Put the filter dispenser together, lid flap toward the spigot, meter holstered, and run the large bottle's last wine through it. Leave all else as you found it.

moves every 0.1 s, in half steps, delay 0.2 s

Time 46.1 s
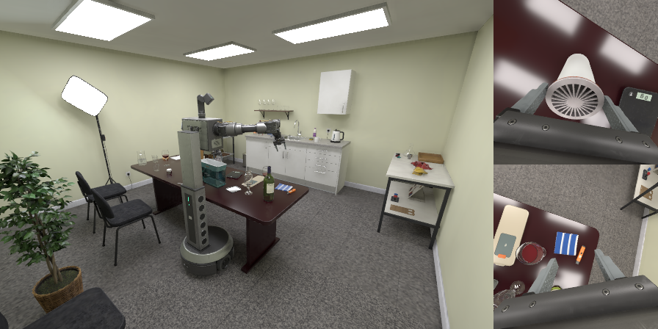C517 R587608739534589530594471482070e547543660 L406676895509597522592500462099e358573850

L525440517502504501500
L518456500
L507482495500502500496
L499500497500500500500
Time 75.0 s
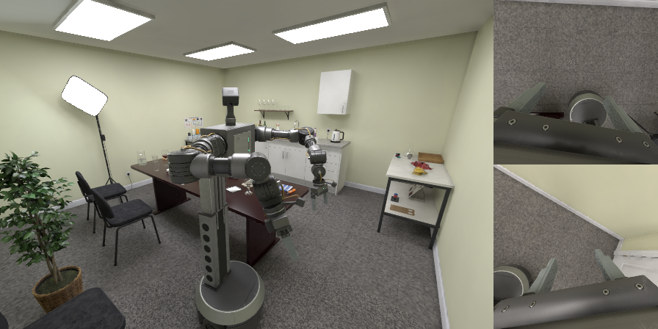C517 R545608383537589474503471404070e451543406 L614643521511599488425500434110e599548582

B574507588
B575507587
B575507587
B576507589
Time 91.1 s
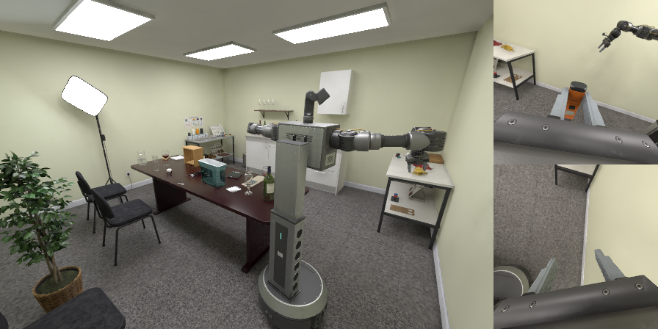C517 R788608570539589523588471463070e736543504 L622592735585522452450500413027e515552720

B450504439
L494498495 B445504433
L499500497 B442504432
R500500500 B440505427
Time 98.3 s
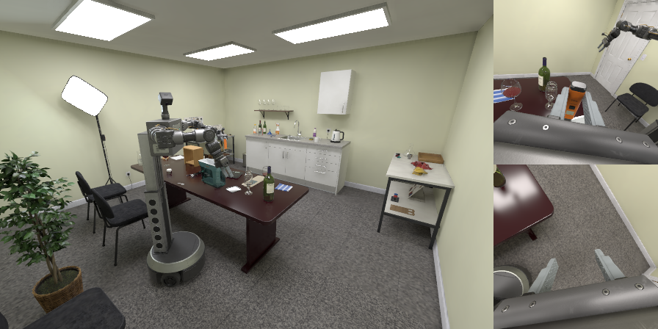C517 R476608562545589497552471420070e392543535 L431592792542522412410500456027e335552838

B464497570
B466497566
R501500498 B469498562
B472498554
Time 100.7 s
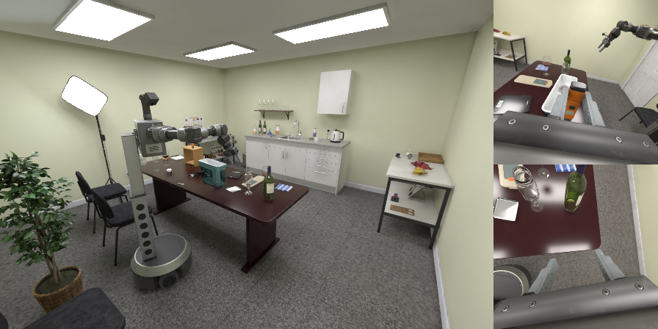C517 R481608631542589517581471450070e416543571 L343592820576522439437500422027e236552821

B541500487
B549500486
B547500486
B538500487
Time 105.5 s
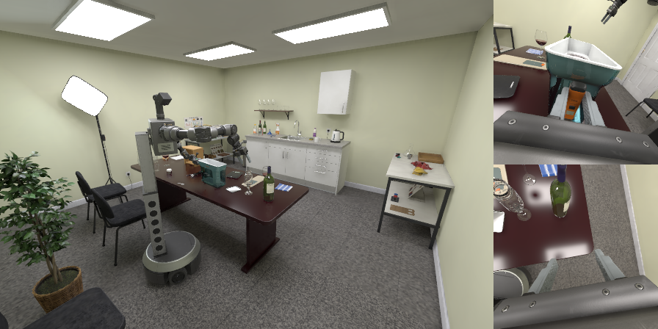C517 R499608630543589514578471444070e431543574 L371668813571517432431499428027e291600825

L504532496
L502522496
hold
hold
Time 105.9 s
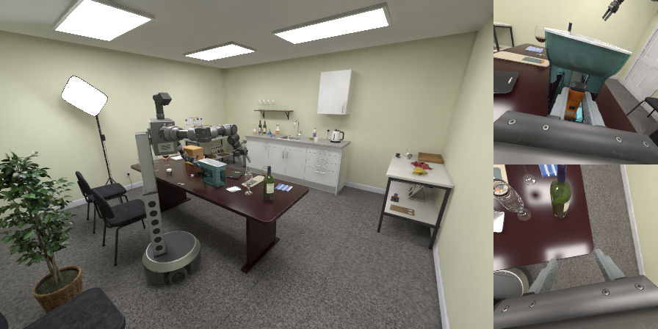C517 R499608630543589514578471444070e431543574 L372673812571517432431499428027e293605822

hold
L500500500500500500519
hold
hold
hold
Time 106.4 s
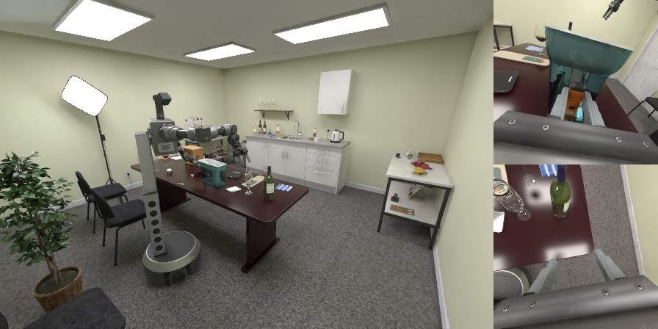C517 R499608630543589514578471444070e431543574 L372674812571517432431499428027e294606821

hold
hold
L496498503
L479494519502500501500
L461490538
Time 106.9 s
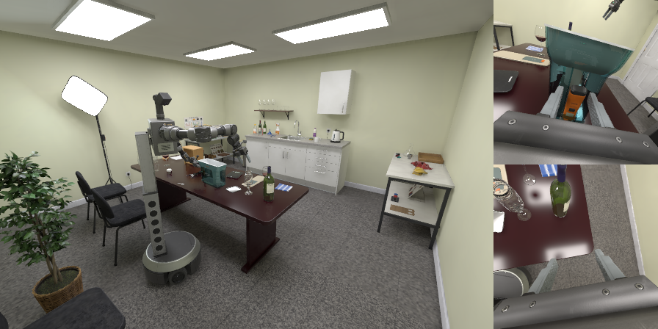C517 R499608630543589514578471444070e431543574 L372674812571517432431499428046e294606821

L447486552
L449486548500502500500
L466490532
L487496513
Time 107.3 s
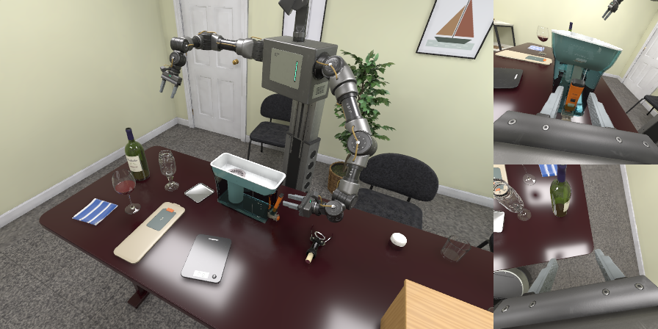C535 R380634623461589478412471539070e436569691 L551698465417518552553499585046e623631477

hold
hold
hold
L500456500500500500514
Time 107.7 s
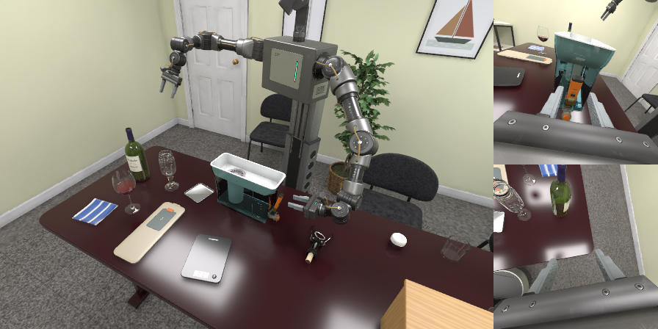C535 R380634623461589478412471539070e436569691 L554697463417518553553499585046e625631478

L500412500500500500516
L502380497
L502380501
L502386501
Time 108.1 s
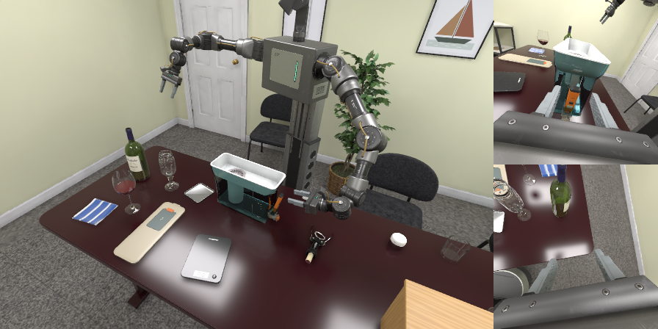C535 R380634623460589478413471539070e436569691 L554684463417519553553499585062e632617471

L500396500
L501406498
L503420500
L502448501
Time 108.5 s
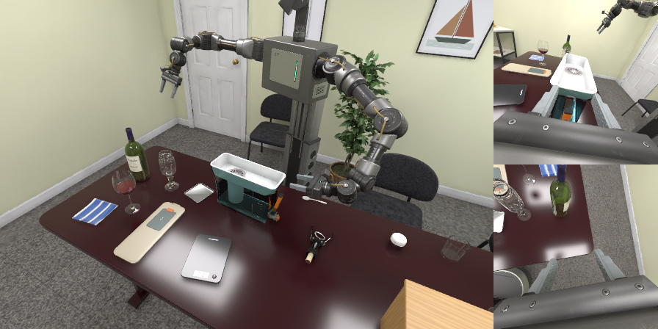C535 R380634623460589478413471539070e436569691 L554666463417519552553499585062e638602467

hold
L500496500
hold
hold
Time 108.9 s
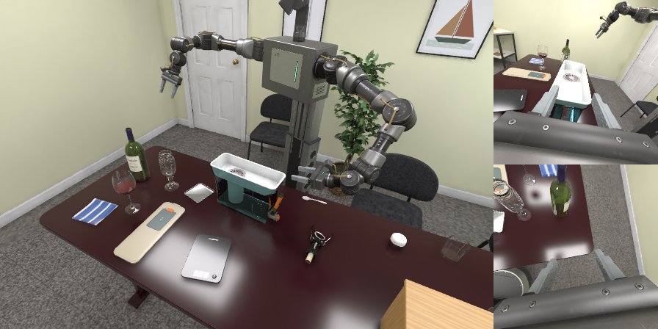C535 R380634623460589478412471539070e436569691 L555657463417519552553499585062e643593467

B502500497
B508500488
B516500475
R494504501 L493500499 B524499461
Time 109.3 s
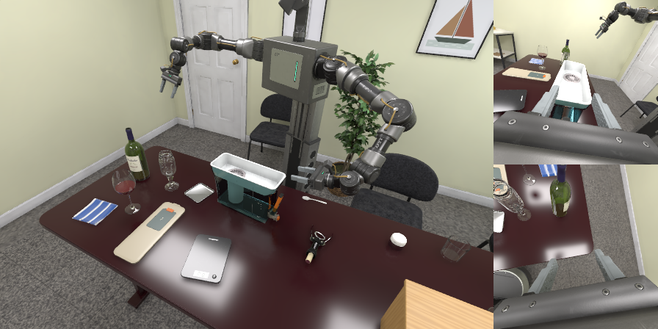C535 R380634624460589478413471539070e436569692 L554657463417518553554499584062e643593467

R492506501 B532498448
B539498437
R495504503 L493502502 B544497431
L496500502 B548497425
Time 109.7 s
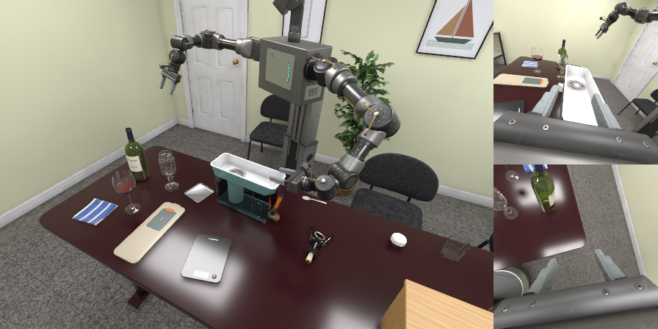C535 R374633641458589483418471549070e437569700 L528657460424518562563499577062e621593456

R502500504 B551496420
B552496419
B552496418
L498500503 B549496423
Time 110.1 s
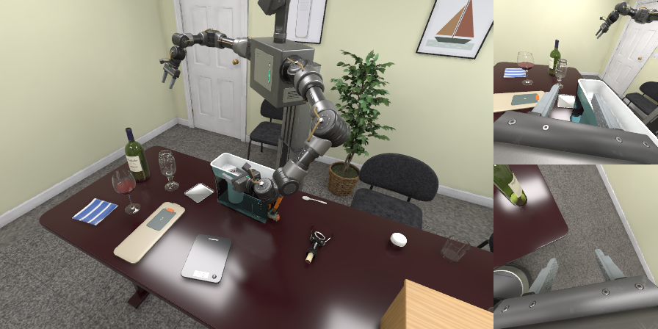C535 R368634673455589492430471565070e443569716 L479657463439518577578499562062e572593439

B547496426
L503498502 B542497434
B536498447
R504496498 L507498498 B529498456
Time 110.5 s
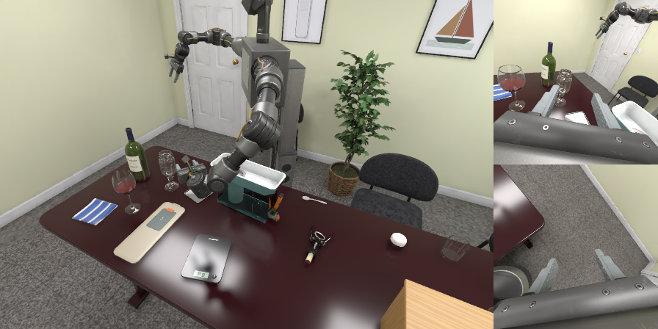C535 R369634706455589502446471579070e453569733 L431657478458518589590499543062e515593434

B521499467
R502496497 B512499481
R504496495 L508498496
R504496495
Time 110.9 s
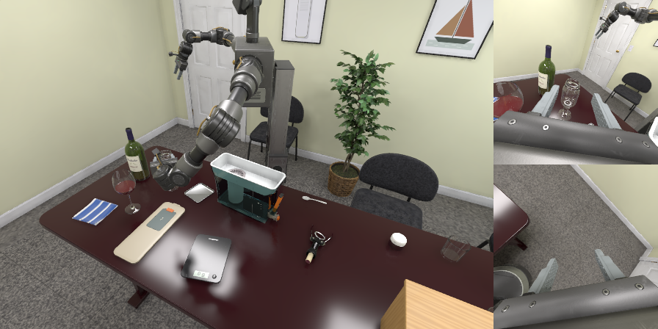C535 R372634724456589507456471585070e460569742 L407657490469519593595499532062e480593437

hold
hold
hold
hold
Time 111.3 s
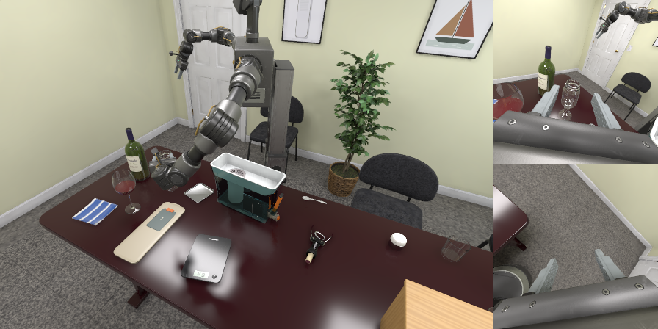C535 R373633723455589508456471585070e459569742 L408657489468518593595499532062e480593437

hold
hold
hold
hold
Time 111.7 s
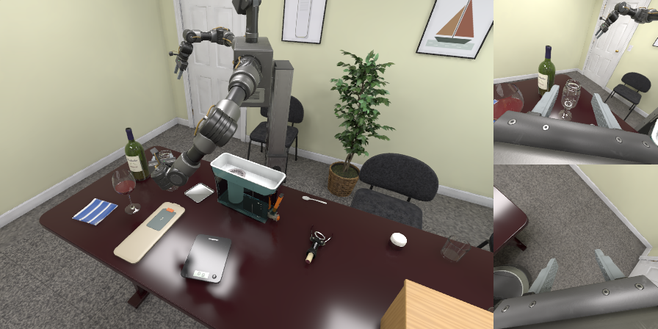C535 R373634724455589508456471585070e459569742 L408657490469518593595499532062e479593437

hold
L494514501494486498500
L492528501489472494500
L491536498485464493500
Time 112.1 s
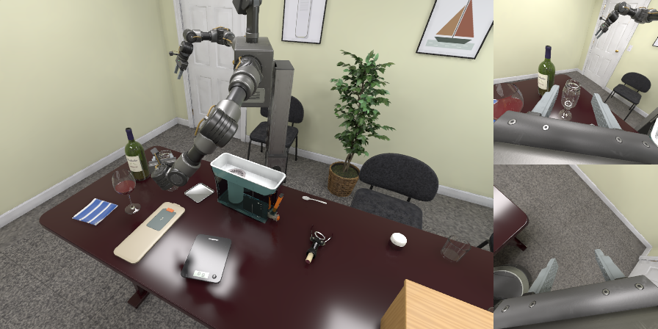C535 R373634724455589508456471585070e460569742 L407658490466519592594499535062e480593437

L494538495485462493500
L492538494486462492500
L491538495487462490500
L490536497487462490500
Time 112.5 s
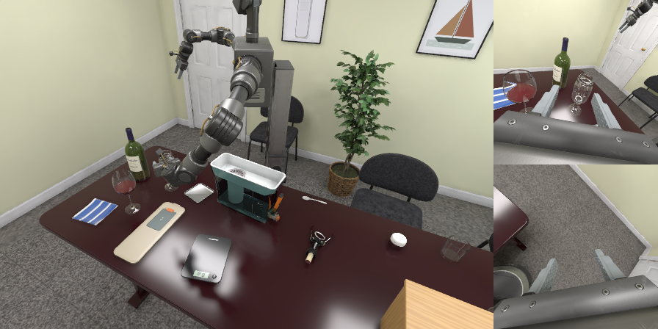C535 R373634724455589508456471585070e459569742 L406664489449528581584499554062e484592436

L492536497487464490500
L495536496487464487500
L494536495490462487500
L494536495490462487500
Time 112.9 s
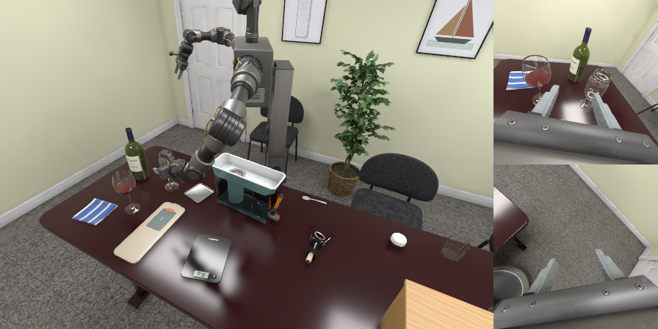C535 R373634724455589508456471585070e459569742 L404672489433538563568499573062e486592435

L494536495490462487500
L497536495491464485500
L497538495493462487500
L498538493494462485500
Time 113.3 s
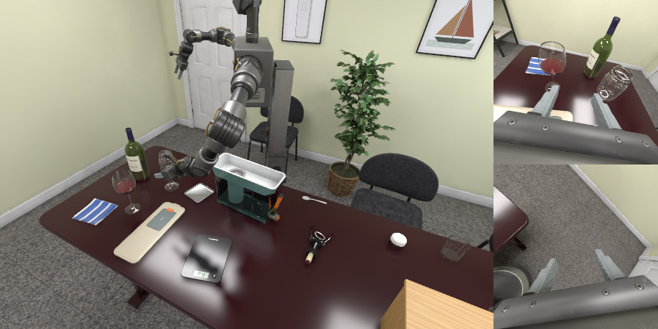C535 R373634724455589508456471585070e459569742 L403679488423549542548499588062e486594435

L498538496494462485500
L498536493495464483500
L500536497495464483500e468524515
L499534494497462485500
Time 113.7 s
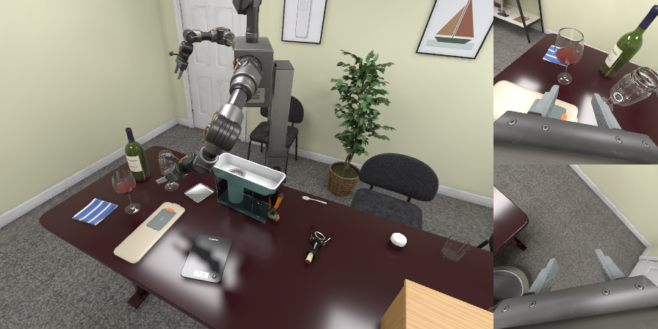C535 R373634724455589508456471585070e459569742 L403687486421559518521499598062e482600438

L501536496498462483500
L501538496501462483500
L500536497501464483500
L501536498501464483500
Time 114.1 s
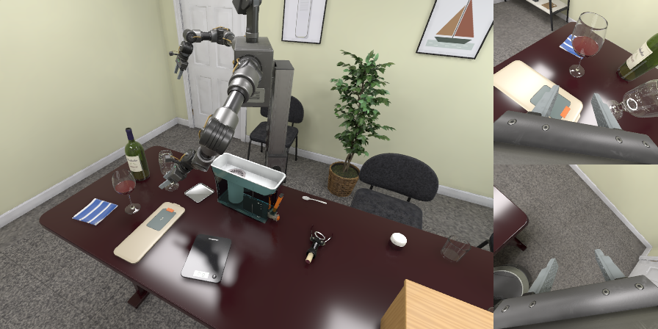C535 R373634724455589508456471585070e459569742 L403693486425567500499499600062e477603440

L502534497501462483500
L501534498502462484500
L502536497504462485500
L504536498505464484500
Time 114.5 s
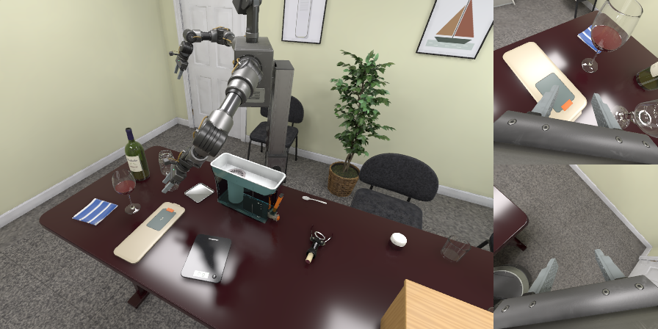C535 R373634724455589508456471585070e459569742 L403701485437575482471499596062e469609445

L504536498507462485500
L503534500507462485500e464536535
L506536499510462485500e466538539
L504534501510462485500
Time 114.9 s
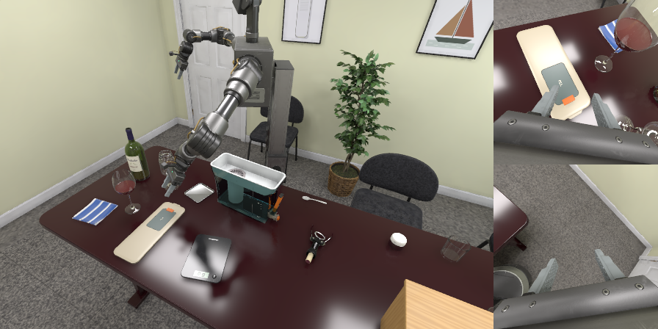C535 R373634724455589508456471585070e459569742 L403707485448581472452499587062e464613449

L504536501510462485500
L506538502511462486500
L506536502512464489500
L506536502512462489500
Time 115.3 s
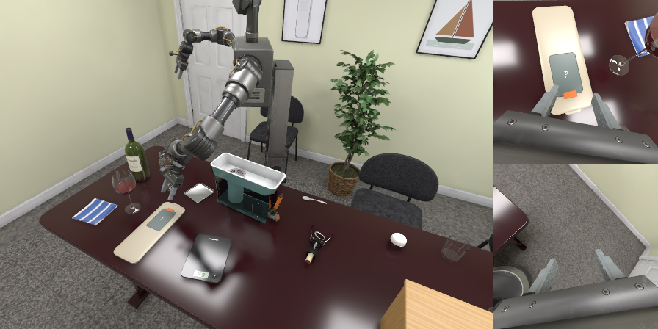C535 R373634724455589508456471585070e459569742 L404714485464587466431499573062e459620457

L505536504512462489500
L503534505513462490500
L505532507513466490500
L503520502509478495500
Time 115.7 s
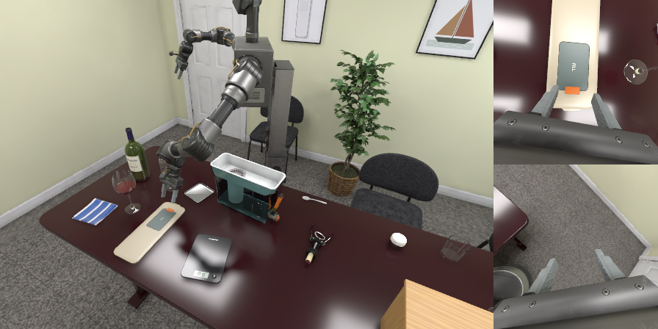C535 R373634724455589508456471585070e459569742 L405721485479592466415500553062e455626463

L502508501504490498500
hold
L500500500
hold
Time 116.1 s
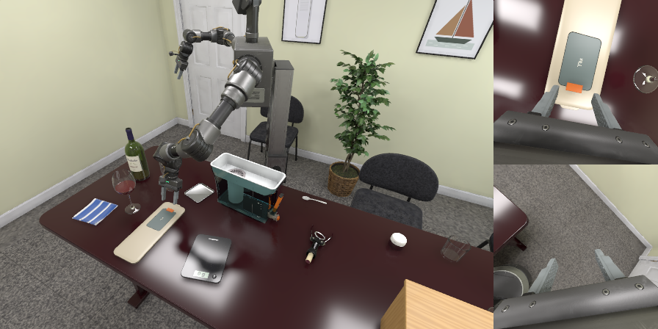C535 R373634724455589508456471585070e459569742 L405724486486594469409500541062e453629467

L498512496
L498534493
L497550490500502500500
L497552490
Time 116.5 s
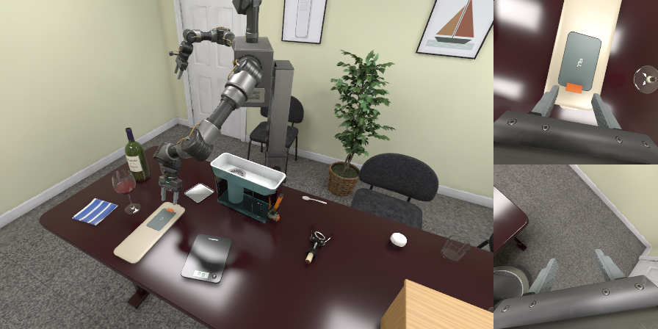C535 R373634724455589508456471585070e459569742 L405726486486594469409500541062e453629467

L496544492
L500536497
L498520499
L500508500
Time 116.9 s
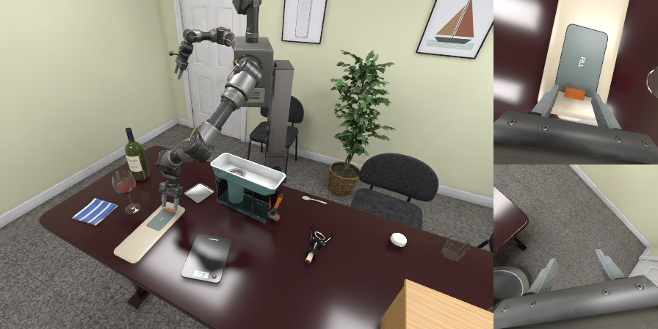C535 R373634724455589508456471585070e459569742 L404735484486594469409500542062e454633470

hold
hold
L500500500499500502475
hold
hold
